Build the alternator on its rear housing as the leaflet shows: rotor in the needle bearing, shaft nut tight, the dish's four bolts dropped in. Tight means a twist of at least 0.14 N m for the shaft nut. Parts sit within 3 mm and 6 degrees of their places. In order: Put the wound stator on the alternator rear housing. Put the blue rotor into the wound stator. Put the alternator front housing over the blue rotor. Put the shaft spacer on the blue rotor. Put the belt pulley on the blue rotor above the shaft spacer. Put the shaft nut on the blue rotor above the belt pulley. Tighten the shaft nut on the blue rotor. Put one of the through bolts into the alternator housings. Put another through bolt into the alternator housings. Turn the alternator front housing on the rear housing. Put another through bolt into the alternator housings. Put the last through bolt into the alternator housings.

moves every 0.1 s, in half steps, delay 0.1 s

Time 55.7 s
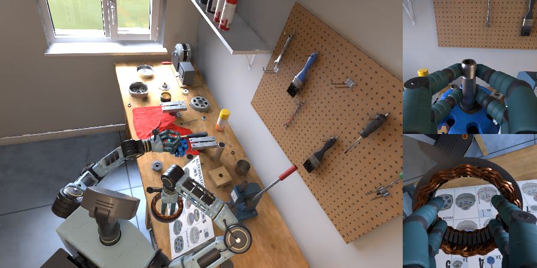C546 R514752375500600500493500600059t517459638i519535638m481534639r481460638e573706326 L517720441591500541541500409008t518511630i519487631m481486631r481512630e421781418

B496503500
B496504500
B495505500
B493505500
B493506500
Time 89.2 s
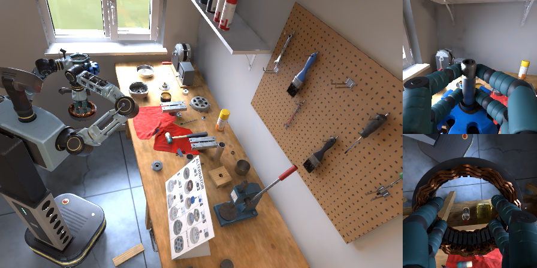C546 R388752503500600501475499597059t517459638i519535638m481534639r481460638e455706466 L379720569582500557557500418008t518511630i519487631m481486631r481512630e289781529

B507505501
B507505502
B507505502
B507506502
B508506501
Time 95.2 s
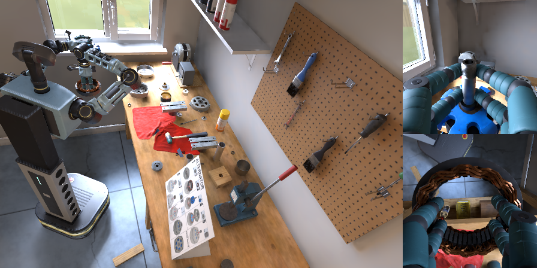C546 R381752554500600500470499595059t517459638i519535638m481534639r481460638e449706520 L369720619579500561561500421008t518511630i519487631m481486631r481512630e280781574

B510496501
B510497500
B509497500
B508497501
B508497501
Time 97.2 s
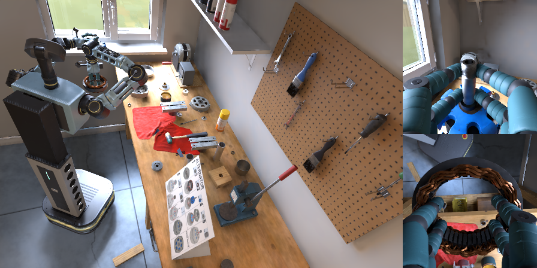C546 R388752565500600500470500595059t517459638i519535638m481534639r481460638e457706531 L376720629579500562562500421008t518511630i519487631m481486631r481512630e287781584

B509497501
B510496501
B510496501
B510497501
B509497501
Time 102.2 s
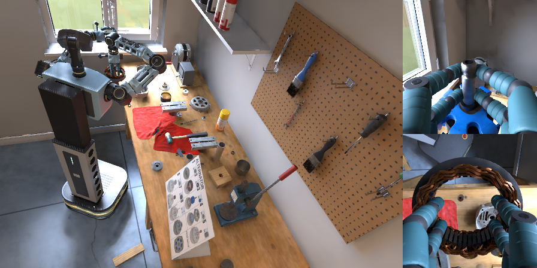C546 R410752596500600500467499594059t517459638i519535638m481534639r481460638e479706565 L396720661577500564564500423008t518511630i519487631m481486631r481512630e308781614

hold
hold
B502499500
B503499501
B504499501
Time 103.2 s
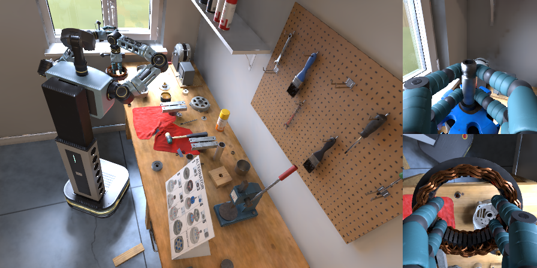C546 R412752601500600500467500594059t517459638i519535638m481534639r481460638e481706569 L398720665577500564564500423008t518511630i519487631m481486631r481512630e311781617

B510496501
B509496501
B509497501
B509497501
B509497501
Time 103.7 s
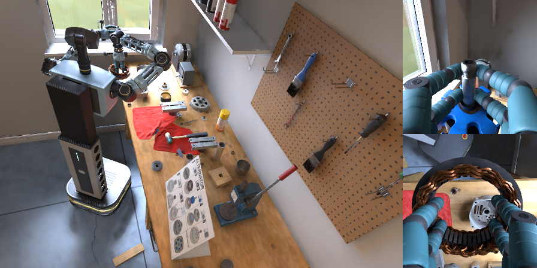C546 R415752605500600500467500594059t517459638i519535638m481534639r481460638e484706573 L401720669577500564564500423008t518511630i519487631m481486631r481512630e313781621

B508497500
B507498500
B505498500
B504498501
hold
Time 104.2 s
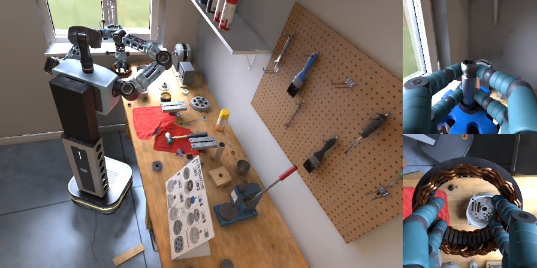C546 R417752608500600500467500594059t517459638i519535638m481534639r481460638e487706577 L403720673577500564564500423008t518511630i519487631m481486631r481512630e316781625

hold
B501500500
B503499500
B505498500
B507498500
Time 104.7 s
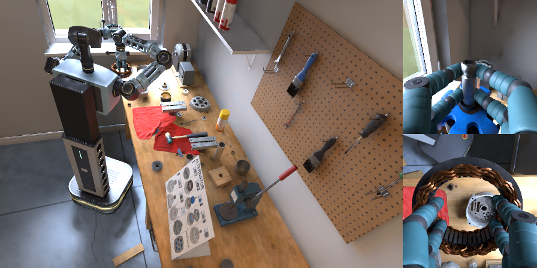C546 R417751609500600501466499594059t517459638i519535638m481534639r481460638e487706578 L403720673577500564564500423008t518511630i519487631m481486631r481512630e316781626

B508497501
B509497501
B509496501
B509497501
B509497501
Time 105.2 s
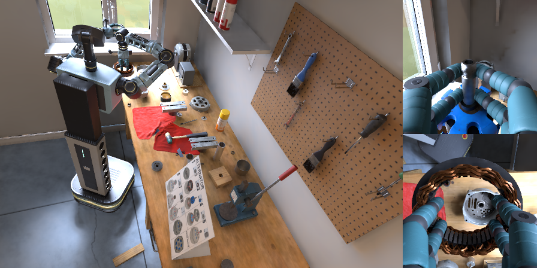C546 R420752613500600500466500594059t517459638i519535638m481534639r481460638e490706582 L406720678576500564564500424008t518511630i519487631m481486631r481512630e319781629

B508497500
B506498500
B504499501
hold
hold
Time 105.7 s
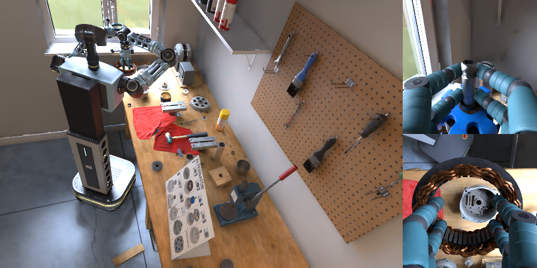C546 R422752616500600500466500594059t517459638i519535638m481534639r481460638e492706586 L407720681576500565565500424008t518511630i519487631m481486631r481512630e321781632

hold
hold
hold
R532506492500512500500e522496472
R562512485500526500500e541492441
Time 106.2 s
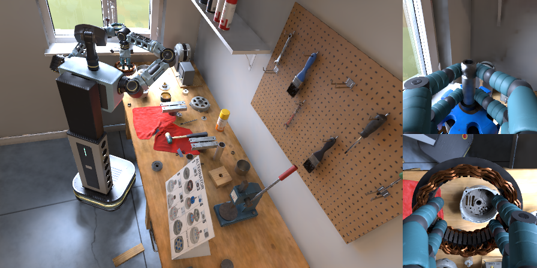C546 R422752616500600500466500594059t517459638i519535638m481534639r481460638e492706586 L407720680576500565565500424008t518511630i519487631m481486631r481512630e321781632

R589514480500536500500e555496419
R598508477500540500500e558512418
R600508476500540500500e556528424
R598508477501540498500e554540430
R596510481501540498500t514447473
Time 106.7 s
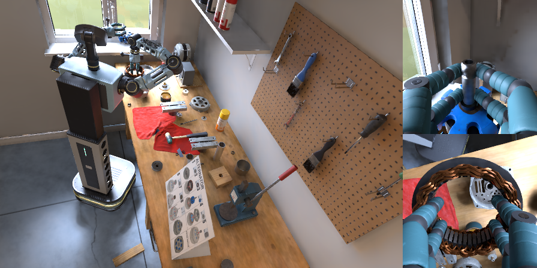C546 R440756614499600501491499600059t517459638i519535638m481534639r481460638e502708571 L407720680576500565565500424008t518511630i519487631m481486631r481512630e320781632

R596510481500542500500
R597510479498542499500
R597510479498540499500
R597510479500540497500
R596510481500540497500
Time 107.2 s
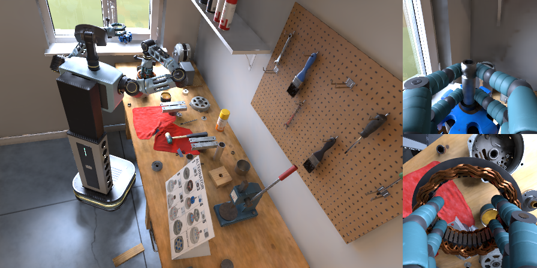C546 R461760611499600501520500598059t518460637i519535638m481534639r481460638e512718556 L407720680576500565565500424008t518511630i519487631m481486631r481512630e320781632

R596510481501542498500
R596510481500542500500
R597510479498540499500
R597508479500540497500
R596510481500540497500
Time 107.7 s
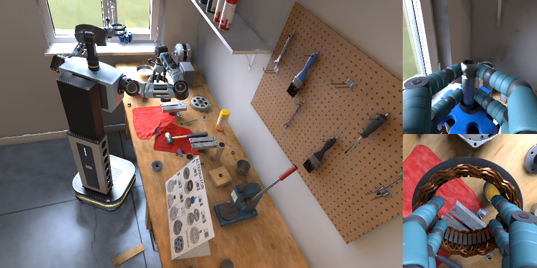C546 R481765608499600501547500588059t518460637i519535638m481534639r481460638e516730543 L408720680576501565565500424008t518511630i519487631m481486631r481512630e321781632

R590508481500540497500
R565504485500528497500
hold
R509490492501506498500
R496488495
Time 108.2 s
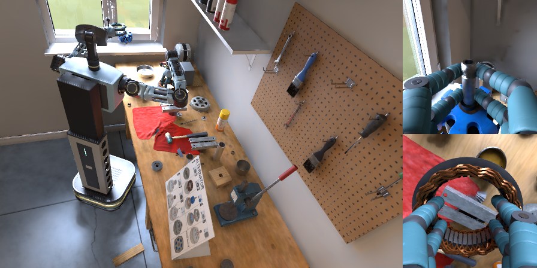C546 R496768606500600500564500577059t518460637i519535638m481534639r481460638e516738536 L408720680576501565565500424008t518511630i519487631m481486631r481512630e320781632

hold
hold
hold
hold
hold
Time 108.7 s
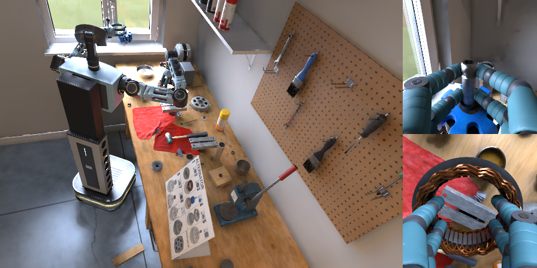C546 R496768606500600501564499576059t518460637i519535638m481534639r481460638e516739536 L408720680576501565565500424008t518511630i519487631m481486631r481512630e321781632

R498488493
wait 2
R499490492500502500500
R499490492
R500490490
R499488492500502500500
R497488490
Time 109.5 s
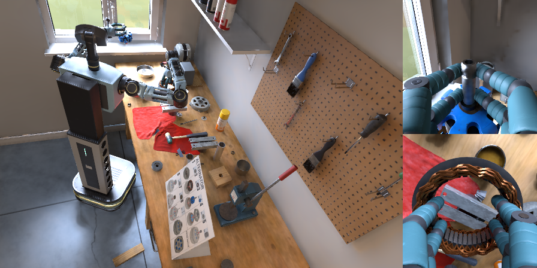C546 R497768606500600501565500576059t518460637i519535638m481534639r481460638e516739535 L408720680576501565565500424008t518511630i519487631m481486631r481512630e321781632

R497490490500502500500
R497490490500502500500
hold
R498490493502502501500
hold
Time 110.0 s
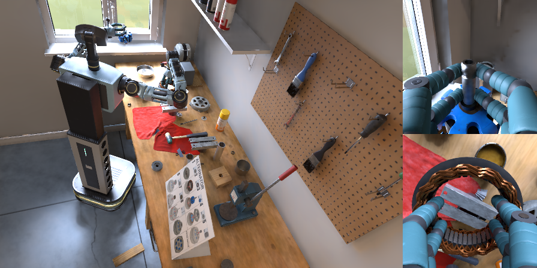C546 R497768605500600500566500575059t518460637i519535638m481534639r481460638e516740535 L408720680576501565565500424008t518511630i519487631m481486631r481512630e321781632

R495492494
hold
R492492494
R491490495
R491490498500498503500
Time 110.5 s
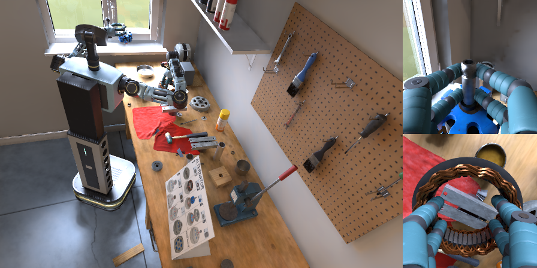C546 R497768605499600501567500575059t518460637i519535638m481534639r481460638e516740534 L408720680576501565565500424008t518511630i519487631m481486631r481512630e321781632

R491488498e501488511
R491488498500498500500e501488508
Re500488510
R492488497501498498500e500488510
R492488497e500488510
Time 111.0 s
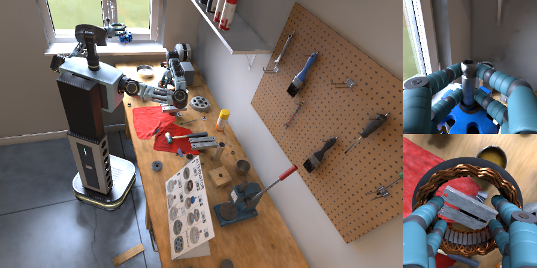C546 R496768605498600501566500575059t518460637i519535638m481534639r481460638e516739535 L408720680576501565565500424008t518511630i519487631m481486631r481512630e320781632

R492488497500498500500e500486510
R492488497500498497500e500486510
Re500486510
R494486495e501488508
Re502506514 Le504498501
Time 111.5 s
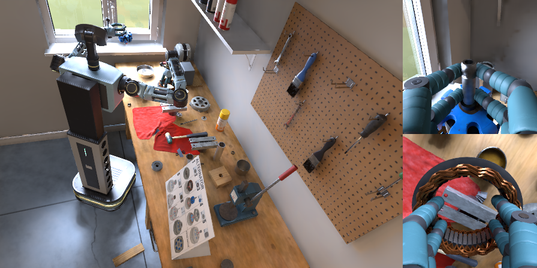C546 R496768606499600501565500576059t518460637i519535638m481534639r481460638e516738535 L408720680576500565565500424008t518511630i519487631m481486631r481512630e320780632

hold
hold
hold
hold
hold
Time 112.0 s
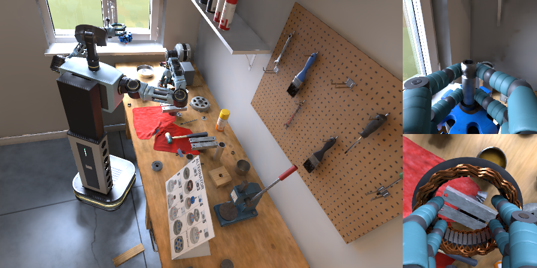C546 R496767606500600500565500576059t518460637i519535638m481534639r481460638e516739536 L408720680576500565565500424008t518511630i519487631m481486631r481512630e321781632

hold
hold
R466492504500486500500
R436494514500472500500
R412496523500462500500e501464554
R403498524501460498500e498454562
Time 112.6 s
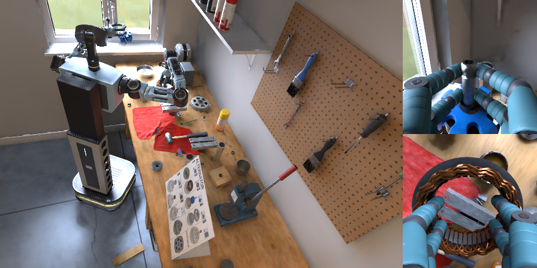C546 R492768607499600500560500580059t518460637i519535638m481534639r481460638e517738538 L408720680576501565565500424008t518511630i519487631m481486631r481512630e321781632

R402498523501460498500e495448562
R404498522500460500500e490442565
R404498522500460500500e483432568
R404498522500458500500e476426570
R403498524500460500500
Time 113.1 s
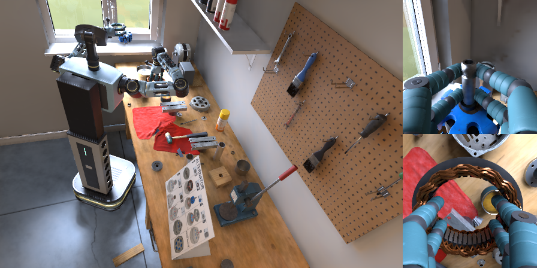C546 R473770613500600500534500594059t518460637i519535638m481534639r481460638e516728550 L408720680576500565565500424008t518511630i519487631m481486631r481512630e321781632

R403498524500458500500
R403498524502460501500e458438577
R403498524502458501500e451440576
R403498524502460501500
R403498524502460501500
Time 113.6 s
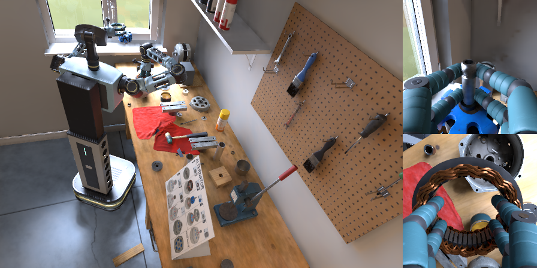C546 R454771619500600500505500600059t518460637i519535638m481534639r481460638e509715565 L407720680576500565565500424008t518511630i519487631m481486631r481512630e321781632

R403498524502460501500
R405500525502458501500
R405500525502458501500e438488581
R409500523502460501500e450532590
R433496514502472501500e471550574
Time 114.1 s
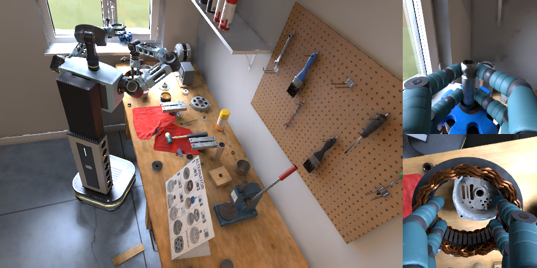C546 R435773625500600500476501597059t518460637i519535638m481534639r481460638e497708581 L407720680576500565565500424008t518511630i519487631m481486631r481512630e321781632

R464494505502486501500
hold
hold
hold
hold
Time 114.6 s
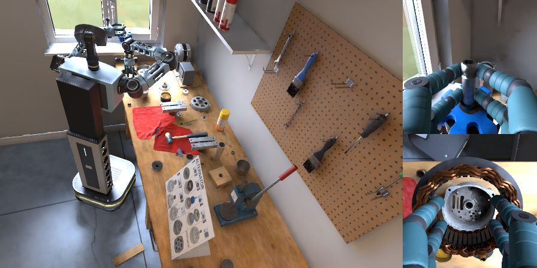C546 R426774628500600500465500593059t518460637i519535638m481534639r481460638e493714590 L407720680576500565565500424008t518511630i519487631m481486631r481512630e321781632

R498490496
hold
R498496496e498506503 L498496493e502502504
R499512494e499522502 L499510492e502518504
R499530492e499540502 L499530492e503536502
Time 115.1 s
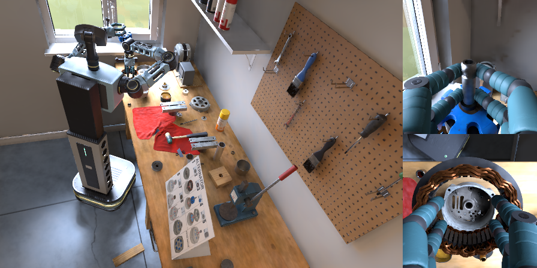C546 R426774628500600500465500594059t518460637i519535638m481534639r481460638e493714590 L407720680576500565565500424008t518511630i519487631m481486631r481512630e320781632

R499546492e499552502 L499546492e503550500
R499552494e499556502 L498552493e503556500
R499548494e499556502 L498548493e503554502
R499534494e497550500 L498534493e505544506
L499514492e504528505
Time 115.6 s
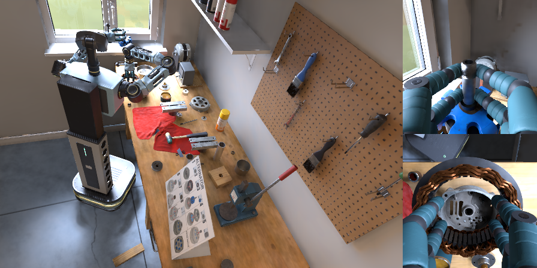C546 R426785628500600500465500594059t518460637i519535638m481534639r481460638e493724590 L407731680576501565565500424008t518511630i519487631m481486631r481512630e320791632

Le505512504
hold
hold
hold
hold
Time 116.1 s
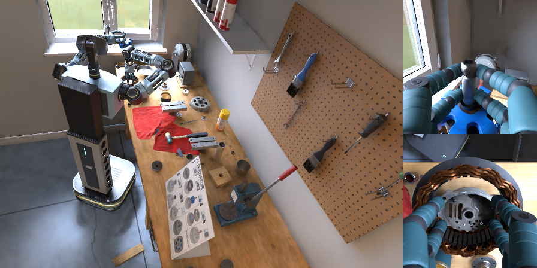C546 R426787628500600500465500594059t518460637i519535638m481534639r481460638e493728590 L407734680576500565565500424008t518511630i519487631m481486631r481512630e320794632

R525494504e507490485
R550496514501500498500e515482471
R573498521e522482462
R574502522e524490466
R561514517500500503500e521498473
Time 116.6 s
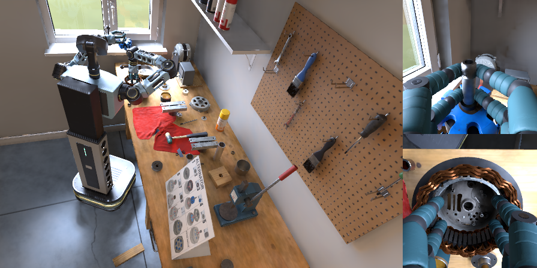C546 R434789631500600500464500593059t518460637i519535638m481534639r481460638e495726586 L407734680576500565565500424008t518511630i519487631m481486631r481512630e321794632

R541526509499500504500e513502483
R520534503499500507500e509508492
R507534498498500509500
R501526496
R499518494
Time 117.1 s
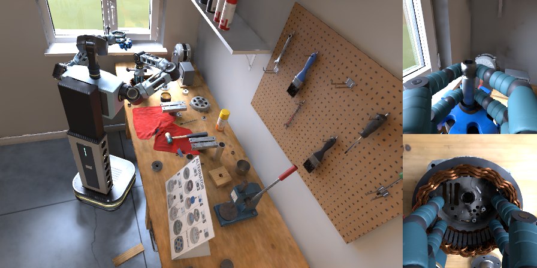C546 R441796634495600499464499593059t518460637i519535638m481534639r481460638e499727582 L407734680576500565565500424008t518511630i519487631m481486631r481512630e321794633

R499508494
R498502493
R501496493
R504494495
R505494496
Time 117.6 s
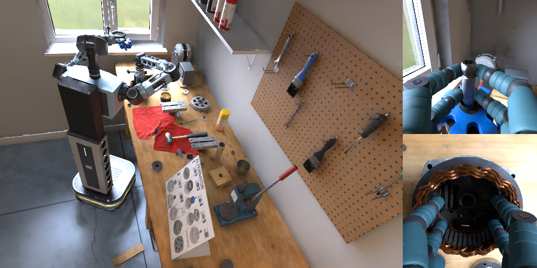C546 R441799634495600499464499593059t518460637i519535638m481534639r481460638e500728583 L407734680576500565565500424008t518511630i519487631m481486631r481512630e321794633

R507494498
hold
R501492496501500496500 L498490493
R499492494502500494500
R496494495505500491500
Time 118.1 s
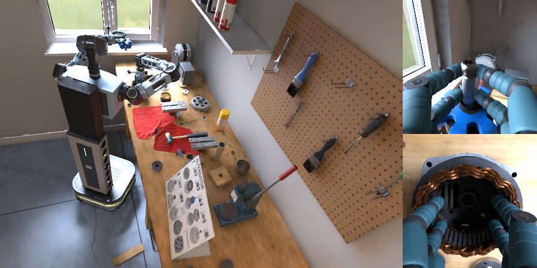C546 R442800634496600499464499593059t518460637i519535638m481534639r481460638e500729582 L407734680576500565565500424008t518511630i519487631m481486631r481512630e321794633

R495496494505500491500
R495498494503500492500
R495498494502500494500
R496498492
R496500492
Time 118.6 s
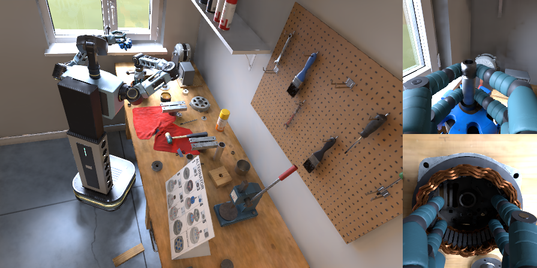C546 R442801634501600501465499593059t518460637i519535638m481534639r481460638e498727584 L407734680576500565565500424008t518511630i519487631m481486631r481512630e321794632

R496502492
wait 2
Rt507464487i500547482m500548482r500458483
Rt502483493i500526491m500526491r500480492
Rt501487494i500520493m500521492r500485493
Rt500491495i500513495m500515494r500490495
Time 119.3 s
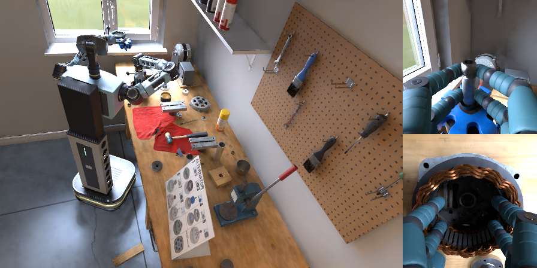C546 R442801634500600502464499593055t519462635i519534635m481532636r481461635e498727584 L407734680576500565565500424008t518511630i519487631m481486631r481512630e321795632

Rt500500497i500503496m500504496r500496496
Rt500504498i500496497m500498498r500503497
Rt500505499r500508498
Rt500505500i500497500r500505500
Rt500504500r500505500
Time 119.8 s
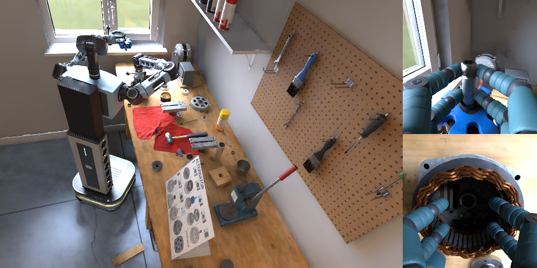C546 R442801634501600501464499593046t518468631i519530631m481530631r481466631e498727584 L407734680576500565565500424008t518511630i519487631m481486631r481512630e321794632

Rt500504499i500494499m500493499r500506499
Rt500513497i500480495m500480495r500520495
Rt500501500i500501500m500501500r500502500
Ri500505501m500505501
hold
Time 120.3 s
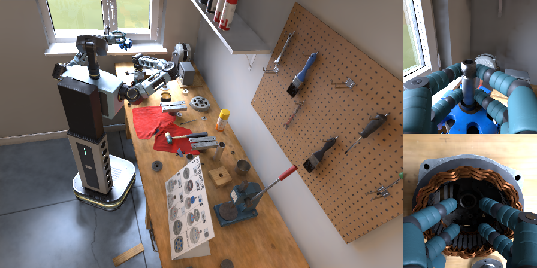C546 R442802634501600501464500593029t518476630i519521630m481521630r481478630e498727584 L407734680576500565565500424008t518511630i519487631m481486631r481512630e321794632

Rt500497501
hold
Rt500499500
hold
R501498496
R502500497
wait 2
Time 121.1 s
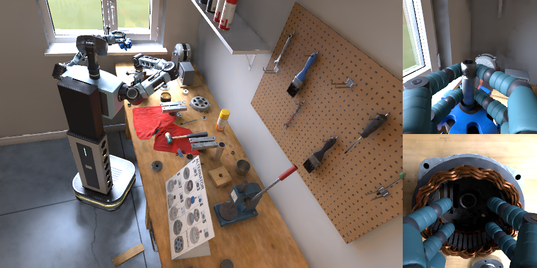C546 R442802634501600501464500593042t518471631i519529631m481528631r481471631e498727584 L407734680576500565565500424008t518511630i519487631m481486631r481512630e321794632

hold
hold
R499472494
R499448494
R499430494
R499428494
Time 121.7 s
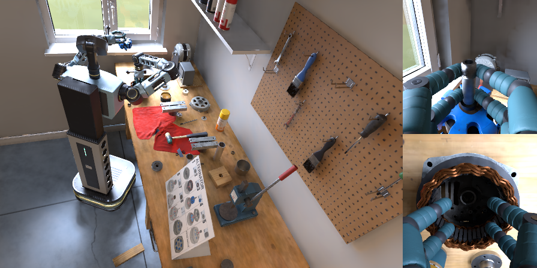C546 R442797634501600501464499593042t518471631i519529631m481529631r481471631e498726583 L407734680576500565565500424008t518511630i519487631m481486631r481512630e321794632

R498446496
hold
hold
hold
hold
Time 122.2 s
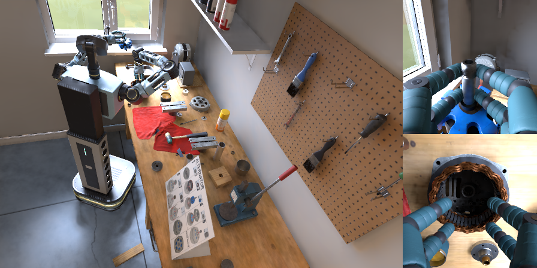C546 R442789634501600501464500593042t518471631i519529631m481529631r481471631e497723581 L407734680576500565565500424008t518511630i519487631m481486631r481512630e321794632

hold
R540480481500514500500e526510472 L515486471500516500500
R583462468500530500500e548516438 L531484450499532502500
R615448455500542500500e561522411 L544486433500544503500
R628444449500544500500 L550494425500548503500
R629444451500546500500 L550504425499548504500
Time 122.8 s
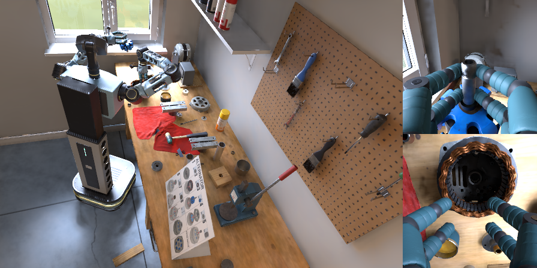C546 R452785631501600501476499597042t518471631i519529631m481529631r481471631e503725573 L411733675584502554554500416008t518511630i519487631m481486631r481512630e320793633

R628444452498546499500 L548512428499550504500
R627444454500546497500 L545522431499550504500
R618446455498544496500 L545528431500550503500
R585460465498532496500 L547536430500550503500e523518493
R546478477 L548540428500550503500
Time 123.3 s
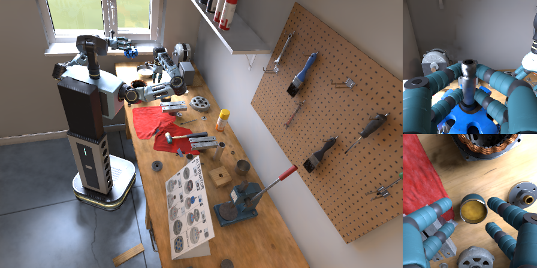C546 R478774622501600502508498600042t518471631i519529631m481529631r481471631e512732553 L422738660597506522522500403008t518511630i519487631m481486631r481512630e321793633

L548548428499550504500
R502496494498502499500 L547554430499550504500
L547562430499552504500
L548570428502552504500
L549580427502550504500
